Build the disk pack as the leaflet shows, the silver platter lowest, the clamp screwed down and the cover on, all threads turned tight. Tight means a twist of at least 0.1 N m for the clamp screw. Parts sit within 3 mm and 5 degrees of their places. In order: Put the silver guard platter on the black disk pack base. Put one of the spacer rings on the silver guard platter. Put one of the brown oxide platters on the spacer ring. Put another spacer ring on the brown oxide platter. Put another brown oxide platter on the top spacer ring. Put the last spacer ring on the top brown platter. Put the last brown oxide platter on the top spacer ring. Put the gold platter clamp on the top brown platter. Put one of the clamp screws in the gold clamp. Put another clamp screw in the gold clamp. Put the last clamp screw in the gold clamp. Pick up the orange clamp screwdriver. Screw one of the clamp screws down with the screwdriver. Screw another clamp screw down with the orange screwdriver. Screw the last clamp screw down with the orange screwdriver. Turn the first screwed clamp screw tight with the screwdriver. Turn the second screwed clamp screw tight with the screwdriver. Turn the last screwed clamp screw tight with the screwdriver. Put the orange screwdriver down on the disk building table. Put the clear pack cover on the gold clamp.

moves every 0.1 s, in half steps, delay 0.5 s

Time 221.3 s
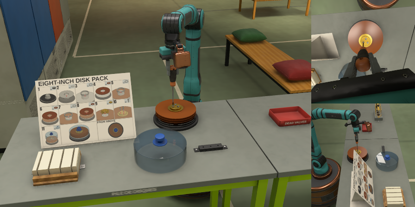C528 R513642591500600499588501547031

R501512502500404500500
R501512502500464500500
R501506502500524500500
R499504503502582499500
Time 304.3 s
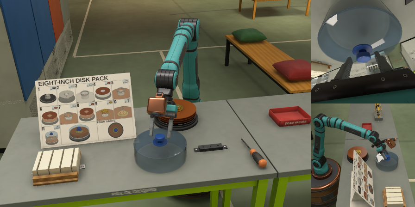C528 R496680516486582445597500475062

R501498502500500500460
R501496502500500500460
R501498502500500500461
hold
hold
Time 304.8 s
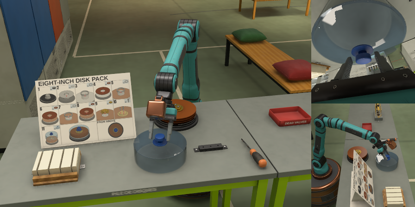C528 R496682515486582445597500475062

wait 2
R501484502
R501468506
R506444522
R511426544502500499500
R520414579504500500500
R525414605
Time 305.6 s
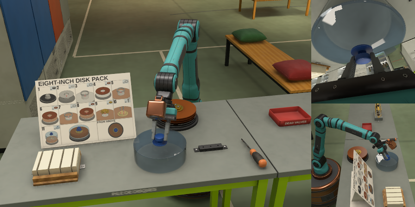C528 R496681515486582445597500475039

R532422629504500500500
R536432640504500500500
R538446647
R539458648
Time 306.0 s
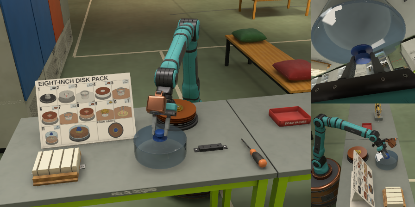C528 R497674519486583445597500475039

R539470653
R540478655500500500500
R540486655497500499500
R540492650496500500500
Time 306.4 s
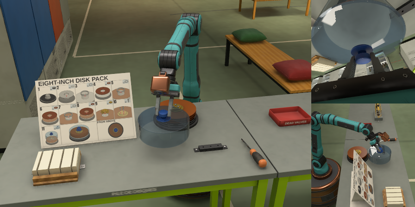C528 R502662539486584448597500475039

R535500639496500500500
R532506620496500500500
R524512590
R517514562
